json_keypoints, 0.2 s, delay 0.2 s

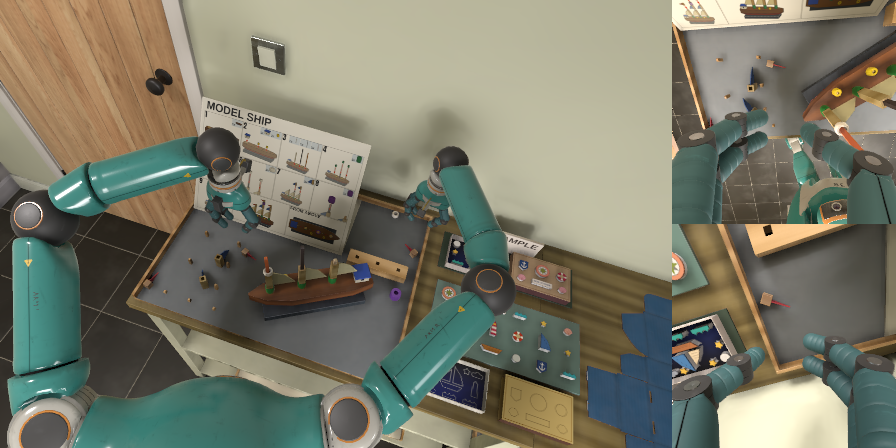R 596 -458 940, 6 1 -100, 54 84 4, 35, tips 0 -27 146, 12 26 147, -12 25 147. L 480 2 1072, 3 0 -100, -44 -90 -1, 29, tips 0 24 145, 12 -23 147, -12 -23 147. Base. Camera -24 -144 1839, 55 -8 -83, -2 -100 8
{"right": {"points": [589.3, -458.7, 1060.2, 581.4, -481.0, 939.4, 611.0, -435.0, 941.4], "thumb": [0.0, -26.5, 145.5], "index": [11.5, 25.5, 147.1], "middle": [-11.5, 25.0, 146.6]}, "left": {"points": [476.6, 2.4, 1192.0, 469.1, -20.0, 1071.8, 490.6, 24.5, 1072.3], "thumb": [0.0, 23.9, 145.5], "index": [11.5, -22.6, 146.8], "middle": [-11.5, -22.8, 146.7]}, "base": [0.0, 0.0, 0.000]}

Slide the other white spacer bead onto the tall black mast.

{"right": {"points": [647.2, -431.2, 999.7, 652.1, -456.8, 879.4, 666.8, -404.1, 881.3], "thumb": [0.0, -26.6, 145.5], "index": [11.5, 25.6, 147.0], "middle": [-11.5, 25.7, 146.6]}, "left": {"points": [494.5, 95.1, 1164.6, 492.4, 70.6, 1044.5, 502.4, 119.4, 1044.7], "thumb": [0.0, 24.4, 145.5], "index": [11.5, -23.1, 146.8], "middle": [-11.5, -22.9, 146.6]}, "base": [-0.1, -0.2, 0.000]}
